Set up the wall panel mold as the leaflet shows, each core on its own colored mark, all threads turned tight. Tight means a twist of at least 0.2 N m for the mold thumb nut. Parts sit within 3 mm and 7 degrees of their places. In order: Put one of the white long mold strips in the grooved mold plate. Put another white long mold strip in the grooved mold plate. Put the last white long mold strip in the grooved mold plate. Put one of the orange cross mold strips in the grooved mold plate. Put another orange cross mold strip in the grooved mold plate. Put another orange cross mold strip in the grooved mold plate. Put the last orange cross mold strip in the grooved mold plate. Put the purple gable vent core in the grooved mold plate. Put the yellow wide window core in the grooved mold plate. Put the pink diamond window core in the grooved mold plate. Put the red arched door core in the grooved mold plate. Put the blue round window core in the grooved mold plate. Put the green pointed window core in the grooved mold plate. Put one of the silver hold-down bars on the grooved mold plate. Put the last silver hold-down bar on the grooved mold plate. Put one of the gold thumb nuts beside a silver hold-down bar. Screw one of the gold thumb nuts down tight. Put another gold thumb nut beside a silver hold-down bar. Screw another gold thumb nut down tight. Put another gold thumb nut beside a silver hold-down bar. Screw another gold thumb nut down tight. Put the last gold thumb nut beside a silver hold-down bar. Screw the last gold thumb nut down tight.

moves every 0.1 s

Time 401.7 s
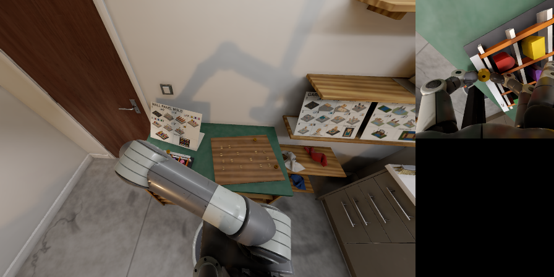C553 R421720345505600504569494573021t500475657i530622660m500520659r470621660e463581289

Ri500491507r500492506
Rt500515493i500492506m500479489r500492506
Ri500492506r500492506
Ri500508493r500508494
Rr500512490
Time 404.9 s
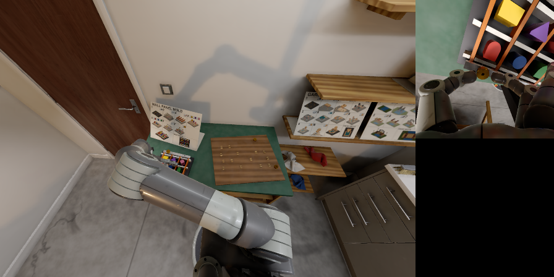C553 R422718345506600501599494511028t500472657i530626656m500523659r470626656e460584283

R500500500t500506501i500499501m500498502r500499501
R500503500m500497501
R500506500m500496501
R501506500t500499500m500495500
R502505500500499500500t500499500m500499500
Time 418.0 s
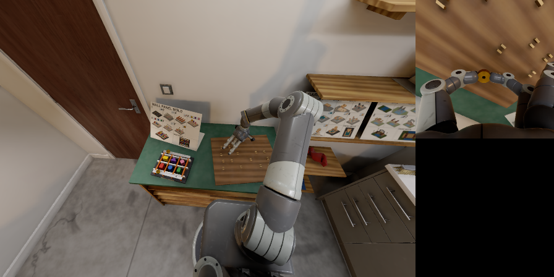C553 R561718401496600497425495434020t500475656i530625657m500519658r470627655e579578337

R477500490500468500500
R477499490500468500500
R477499490500468500500
R476500489500468500500
R474500488499468500500
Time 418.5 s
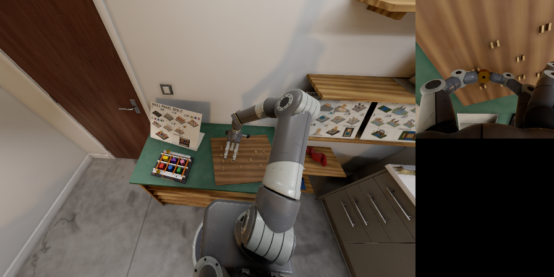C553 R548718395499600495479495402020t500475656i530625657m500519658r470627655e576577337

R472499488499468500500
R469499487500468500500
R466499485500469500500
R459499482500478500500
R453499481500488500500
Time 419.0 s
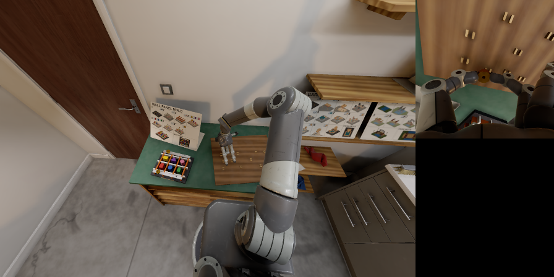C553 R530718387502600495535495407020t500475656i530625657m500519658r470627655e568575339

R449499481500494500500
R449498481
R449498483
R448498486
R447498489
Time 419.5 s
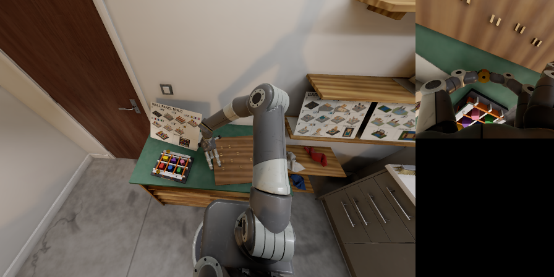C553 R501717378502600496540495409020t500475656i530625657m500519658r470627655e551574341

R447498492
R447498496
R447498500
R450499501
R457498502
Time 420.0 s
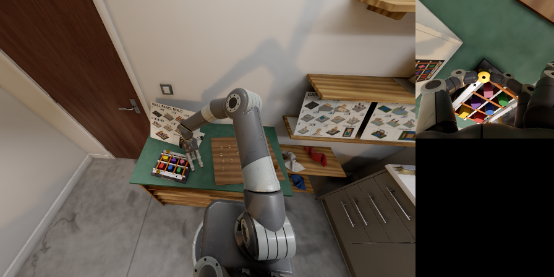C553 R472716376502600495540494408020t500475656i530625657m500519658r470627655e532579343

R469498501
R481499501
R491500501
hold
hold
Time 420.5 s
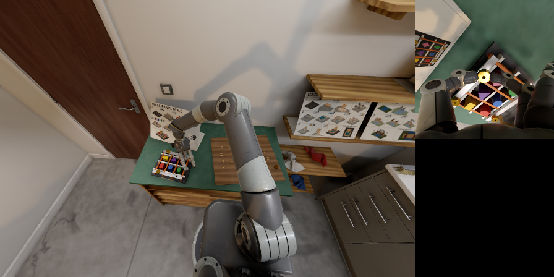C553 R462716377502600495540495409020t500475656i530625657m500519658r470627655e526582343

hold
hold
R499504499
R498507499
R499507499
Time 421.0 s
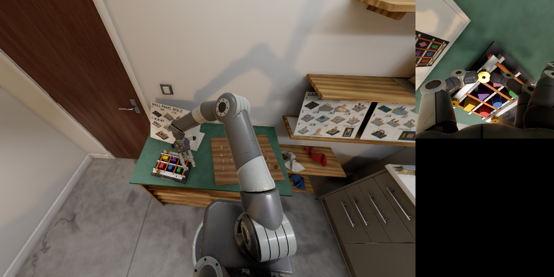C553 R462718376502600495540495409020t500475656i530625656m500519658r470627655e525583343

R501505500
R501504500
R500502500
R499502499
R500502500
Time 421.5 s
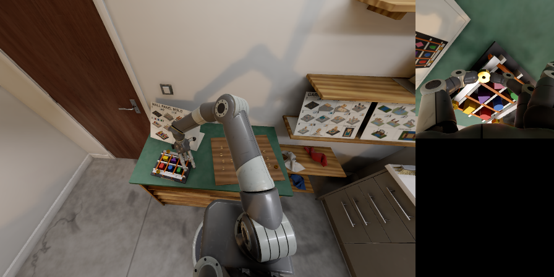C553 R462720376502600495540495409020t500475656i530625656m500519658r470627655e524585344

R501502500
hold
hold
R500500500500521500500
R500500500500543500500
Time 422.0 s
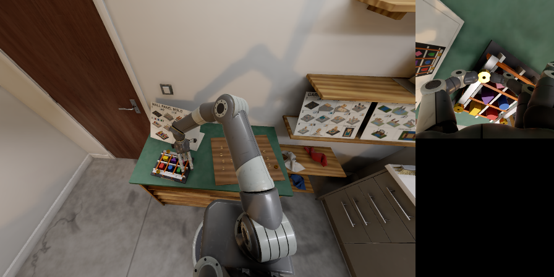C553 R462720377501600495519495402020t500476656i530625656m500519659r470627655e524584344

R500500500500551500500
R500500500500551500500
R500500500500550501500
R500500500500551501500
R500500500500551500500
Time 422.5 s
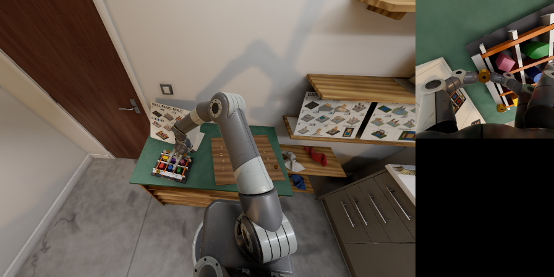C553 R461720377496600497428495431020t500476656i530625656m500519659r470627655e520580340

R500500500499550500500
R500500500500551500500
R500500500500552500500
R501500500500552501500
R501500500500552501500
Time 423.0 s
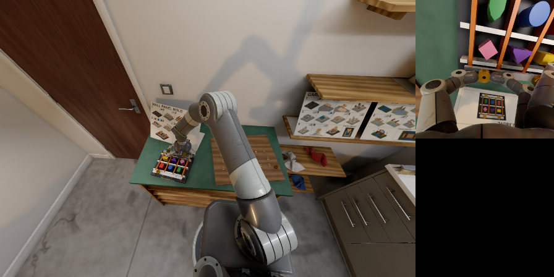C553 R461720377495600501403495523020t500476656i530625656m500519659r470627655e511575335

R501500500500553500500
R501499500500553500500
R500499500500538500500
R500500500500516500500
hold
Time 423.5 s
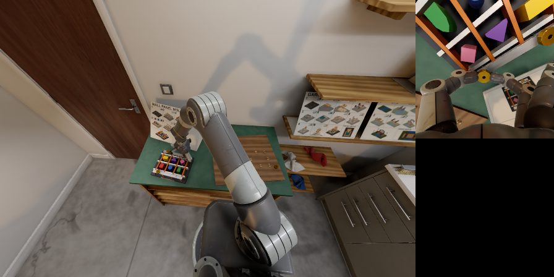C553 R462720378497600504438495578020t500476656i530626656m500519659r470627655e502573329

hold
R500494499501499500500t500508497m500486493
R500489499501496500500t500502499i500501499m500495498
R500490499501478500500t500499499i500501500m500500499
R500493499500458500500t500498499m500501499
